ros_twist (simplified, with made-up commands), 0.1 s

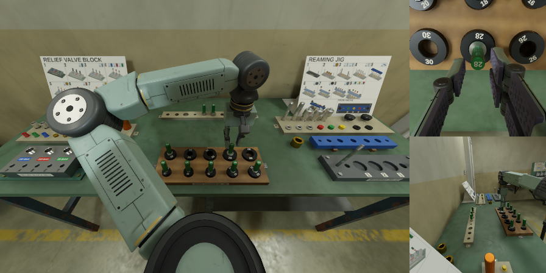R 568 -101 107, 1 0 -100, 0 100 0, 29. Base. Head 0 46. Camera 236 0 475, 69 0 -72, 0 -100 0

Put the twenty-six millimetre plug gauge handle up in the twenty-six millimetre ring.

twist: {linear: {x: 0.150, y: -0.027, z: 0.058}, angular: {x: 0.00, y: 0.00, z: 0.00}}
gripper: {position: 0.029}
cmd_vel: {linear: {x: 0.000, y: 0.000}, angular: {z: 0.00}}
head: {pan: 0.00, tilt: 0.00}
